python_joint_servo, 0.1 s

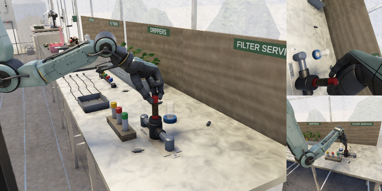R joints -20 3 108 13 -66 -59, 582 213 167, 46 -17 -87, 36 93 0, 18, tips 20 37 148, 31 74 150, 8 74 150, -13 48 76. Torso joints 832. Base. Camera 811 -627 500, -29 89 -35, 96 29 -5
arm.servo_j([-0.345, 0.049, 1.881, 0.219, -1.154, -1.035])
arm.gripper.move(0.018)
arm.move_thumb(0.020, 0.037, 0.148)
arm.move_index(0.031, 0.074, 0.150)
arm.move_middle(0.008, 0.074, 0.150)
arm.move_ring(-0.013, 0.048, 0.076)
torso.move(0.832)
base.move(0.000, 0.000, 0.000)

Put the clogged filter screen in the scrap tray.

arm.servo_j([-0.345, 0.060, 1.916, 0.214, -1.199, -1.024])
arm.gripper.move(0.004)
arm.move_thumb(0.021, 0.046, 0.146)
arm.move_index(0.030, 0.068, 0.149)
arm.move_middle(0.007, 0.068, 0.148)
arm.move_ring(-0.014, 0.048, 0.074)
